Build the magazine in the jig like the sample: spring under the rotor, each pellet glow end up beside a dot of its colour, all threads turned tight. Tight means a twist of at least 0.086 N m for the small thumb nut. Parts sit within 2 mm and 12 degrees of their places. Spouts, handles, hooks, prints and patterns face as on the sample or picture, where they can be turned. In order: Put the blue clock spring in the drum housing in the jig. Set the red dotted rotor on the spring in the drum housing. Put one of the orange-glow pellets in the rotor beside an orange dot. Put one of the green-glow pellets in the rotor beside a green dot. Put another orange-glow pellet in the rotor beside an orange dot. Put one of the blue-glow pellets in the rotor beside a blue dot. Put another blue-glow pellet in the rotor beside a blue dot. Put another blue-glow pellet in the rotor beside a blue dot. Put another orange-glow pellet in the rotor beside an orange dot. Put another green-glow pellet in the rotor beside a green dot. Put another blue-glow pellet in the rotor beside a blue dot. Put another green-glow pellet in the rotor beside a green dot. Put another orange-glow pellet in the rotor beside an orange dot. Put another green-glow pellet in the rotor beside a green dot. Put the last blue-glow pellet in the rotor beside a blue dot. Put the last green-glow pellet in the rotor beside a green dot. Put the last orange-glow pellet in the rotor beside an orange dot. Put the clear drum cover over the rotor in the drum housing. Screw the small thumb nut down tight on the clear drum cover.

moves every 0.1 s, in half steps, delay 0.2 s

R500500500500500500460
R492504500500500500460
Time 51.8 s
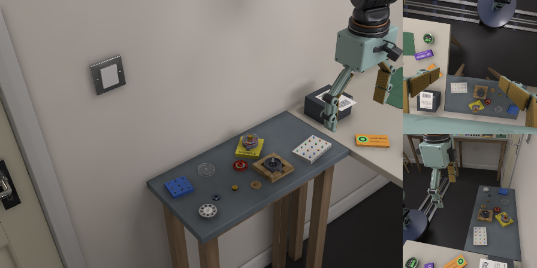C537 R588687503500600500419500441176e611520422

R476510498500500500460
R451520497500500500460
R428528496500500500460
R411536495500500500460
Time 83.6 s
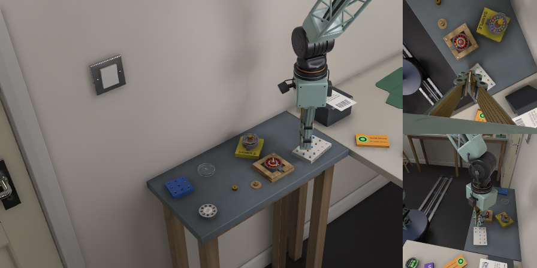C537 R564733536501600500506500600003e589563459

R455516481498492504500
R481518491
R496516498500498503500
R500512500
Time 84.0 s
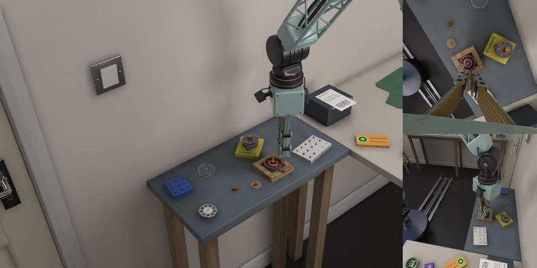C537 R547735530501600500498500600003e580564456

R500508500
hold
R500502500
hold
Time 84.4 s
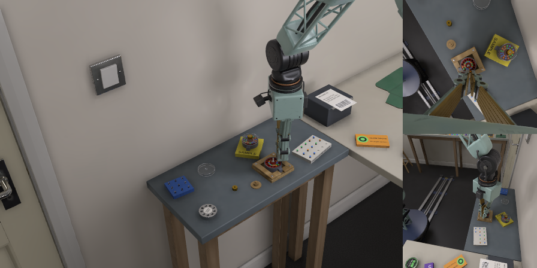C537 R546738529500600500497500600003e579566457

hold
R501500501
hold
hold
R500500500500500500510
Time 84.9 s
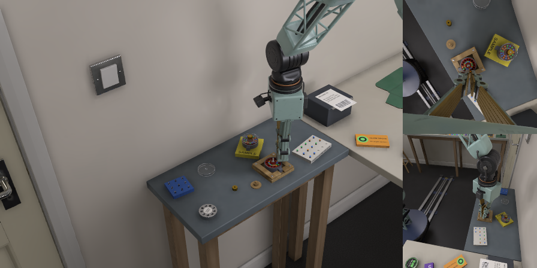C537 R546738529500600500497500600003e579566457

R500500500500500500506
hold
hold
hold
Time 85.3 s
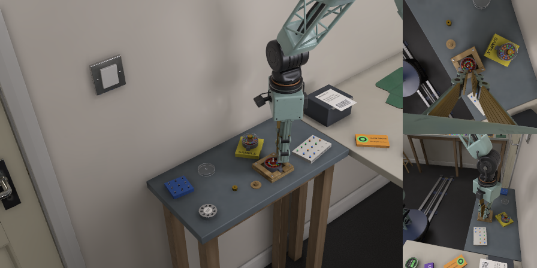C537 R546738529500600500497500600012e579566457

hold
R504492502
R514484506
R540482514
R567488522
R588496528
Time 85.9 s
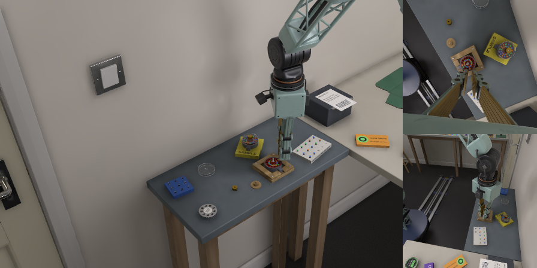C537 R548735530500600500497500600012e580565456

R596500531
R588508530
R571514524
R543522514500500497500
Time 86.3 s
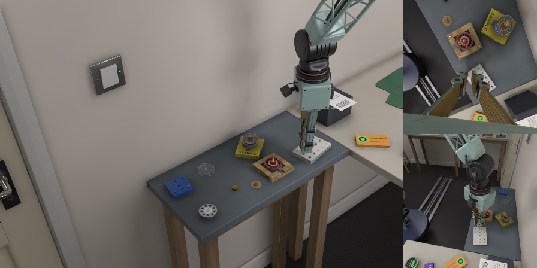C537 R567735536499600500497500600012e592563460

R520526506
hold
R499506499
R499498499
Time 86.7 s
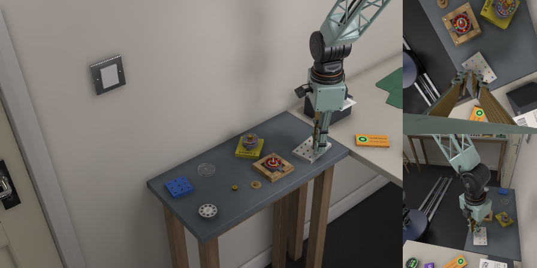C537 R575740539499600499497501600012e598566464

hold
hold
R500506500
R500514500
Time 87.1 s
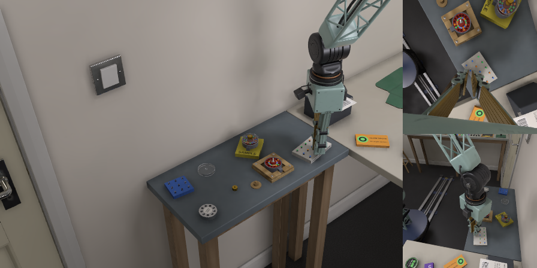C537 R575740539500600500497500600012e597566464

R500514500
R500508500
hold
R500500500500500500488
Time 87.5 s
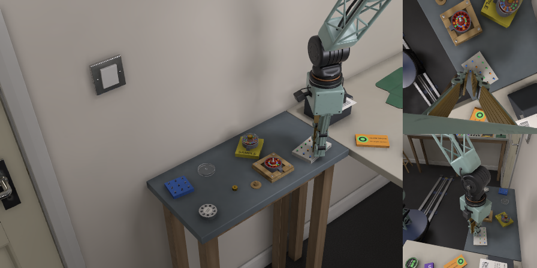C537 R575742539500600500497500600012e597568465

R500500500
hold
hold
hold
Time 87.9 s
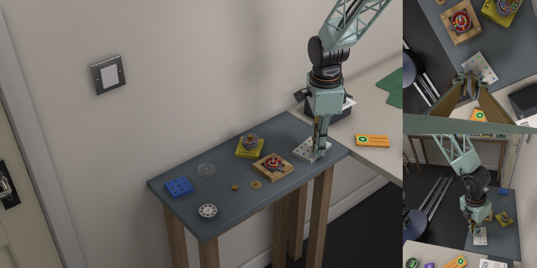C537 R575742539500600500497500600004e597568465

hold
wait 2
R500486500
R499472499
R488462492
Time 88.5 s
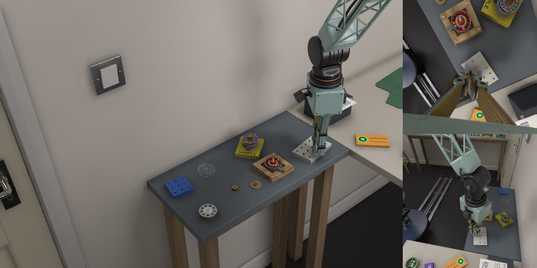C537 R575742539500600500497500600003e597568465

R471466486
R449474477
R429482467
R417492463
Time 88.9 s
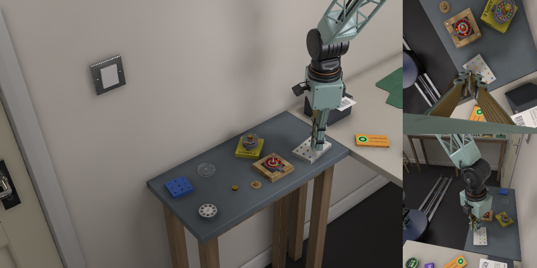C537 R572735537500600500497500600003e596563461

R415500461
R424508464
R439510469
R463514480
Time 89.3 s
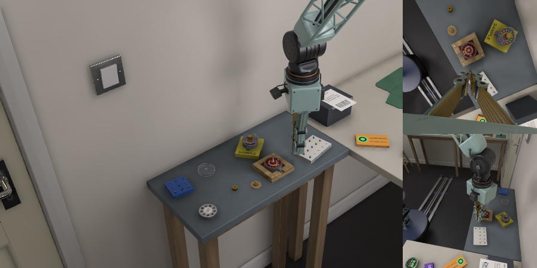C537 R556733530501600500497500600003e585561456

R485518492
R496516498
R500512500
R500506500
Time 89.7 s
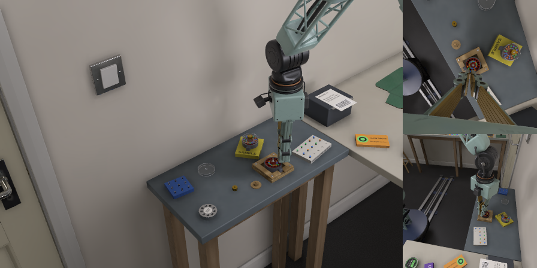C537 R547736525501600500497500600003e579563454

R500506500
hold
hold
hold
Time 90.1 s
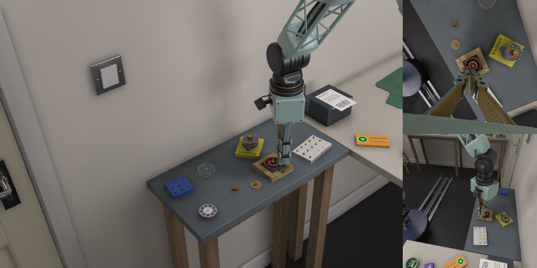C537 R546738526500600500497500600003e579564455

R500500500500500500510
R500500500500500500506
hold
hold
hold
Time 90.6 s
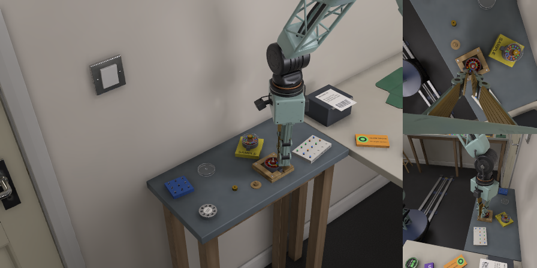C537 R546738526500600500497500600012e579564455

hold
R504492502500498500500
R513484505500494500500
R533482513500492500500
R554486523500490500500
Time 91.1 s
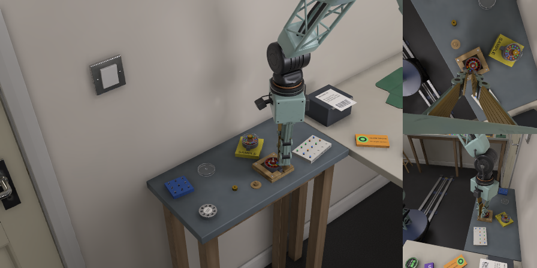C537 R547737526500600500496500600012e579564455

R577494533500490500500
R585500536500488500500
R578510531500488500500
R561516525500490500500
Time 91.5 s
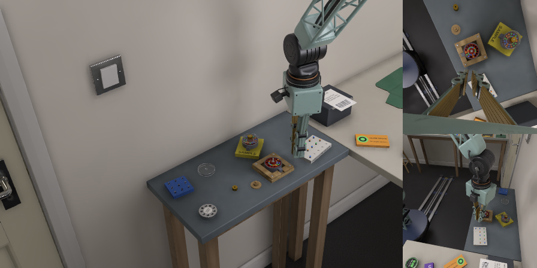C537 R560734531500600500489500599012e587562457

R536522516500492497500
R514522506500494497500
R501516501501496499500
hold
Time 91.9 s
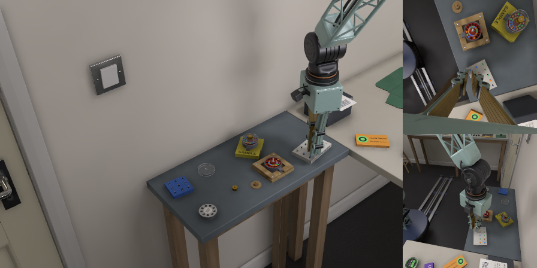C537 R571738535499600499481501598012e595564462

hold
hold
R499506499
R499514499
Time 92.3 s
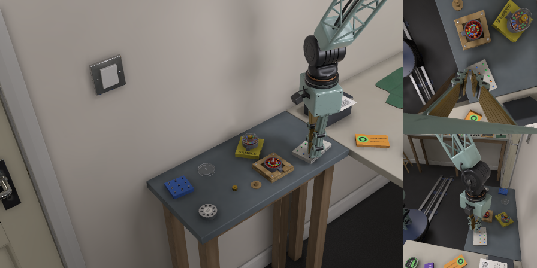C537 R571740536500600500480500598012e595565462

R500514500
R500508500
hold
R500500500500500500488
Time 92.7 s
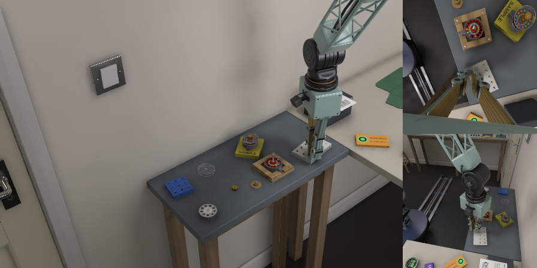C537 R571742535500600500480500598012e594567463

hold
hold
hold
hold
hold
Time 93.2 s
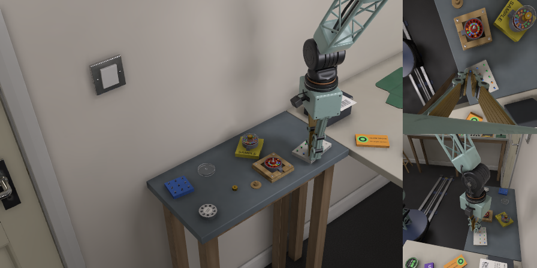C537 R571742535500600500480500598004e594567463

hold
hold
R500484500500498500500
R496468498500494500500
R480460494500492500500
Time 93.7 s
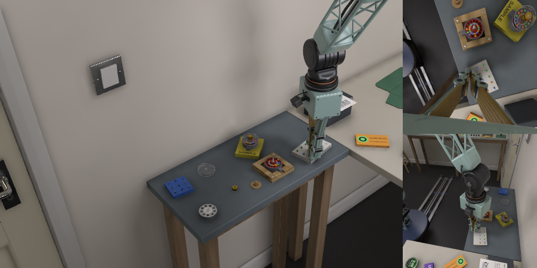C537 R571742535500600500480500598003e595567463

R461466490499490499500
R434476482499488499500
R415486475499488499500
R410500474500488500500
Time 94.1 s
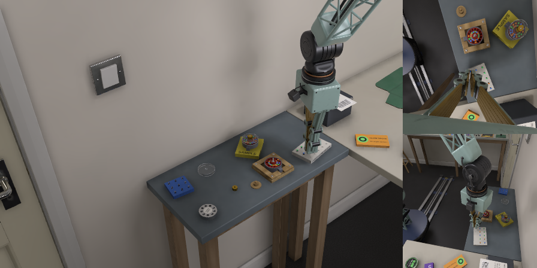C537 R567735534500600500475500597003e593562460

R422510477500490500500
R451516485500492503500
R478520493500494503500
R496516498
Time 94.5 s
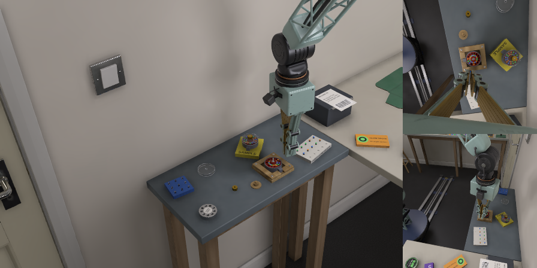C537 R549734529501600500466501594003e581563456

R500512500500498503500
R500508500
R500506500
hold
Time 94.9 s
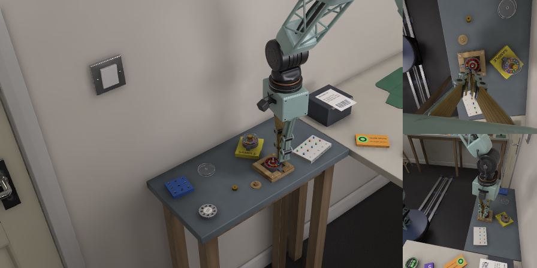C537 R546737529500600500463500593003e579565456

hold
hold
R500500500500500500510
R500500500500500500506
hold
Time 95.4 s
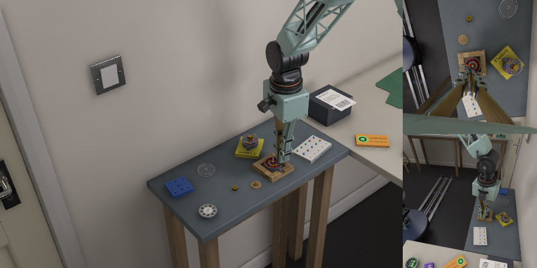C537 R546738528500600500463500593003e579566457

hold
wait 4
R504490504500498500500
R512482513500494500500
R531482534500490500500
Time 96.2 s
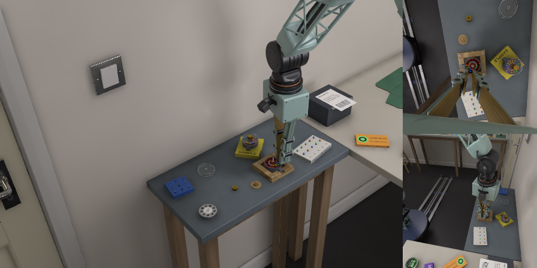C537 R546738528500600500463500593012e579566457

R553490554500488500500
R568496571500486500500
R575498578500486500500
R577500581500486500500
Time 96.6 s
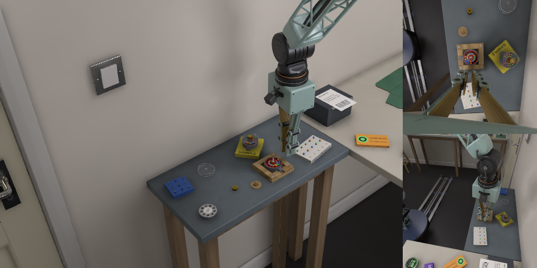C537 R553735535500600500457500590012e584566459

R576502579500486500500
R568508571503486500500
R556516560504488499500
R535524538504490499500
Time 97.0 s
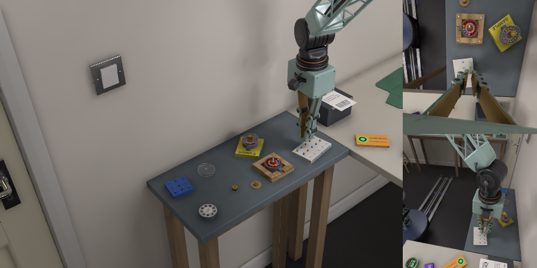C537 R569734552500600498448501585012e595573467

R516526518504492499500
R504518502
hold
R499498499501500499500
